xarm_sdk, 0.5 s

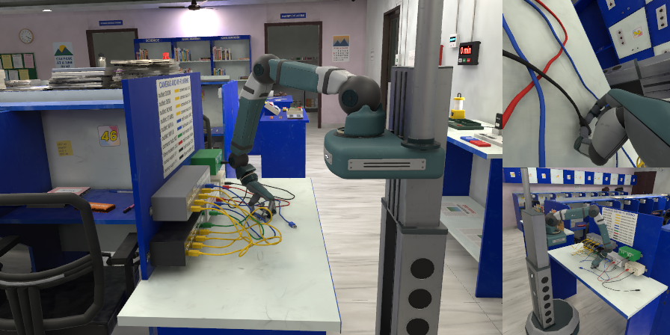R 358 -216 0, 13 39 -91, -99 11 -9, 3, tips 18 33 107, 18 57 108, 7 46 62. Base. Camera 249 1182 546, 10 -97 -24, -100 -9 -3
arm.set_servo_cartesian([358.2, -215.9, -0.1, -174.1, 23.4, -94.1])
arm.set_gripper_position(27)
arm.move_thumb(18.0, 33.4, 106.6)
arm.move_index(18.4, 57.3, 107.6)
arm.move_middle(6.6, 45.5, 62.3)
base.move(0.0, 0.0, 0.0)

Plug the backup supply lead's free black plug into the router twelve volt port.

arm.set_servo_cartesian([357.6, -216.5, -1.0, -174.1, 23.4, -94.1])
arm.set_gripper_position(81)
arm.move_thumb(18.0, 29.8, 106.7)
arm.move_index(17.2, 62.6, 108.0)
arm.move_middle(6.6, 45.0, 62.7)
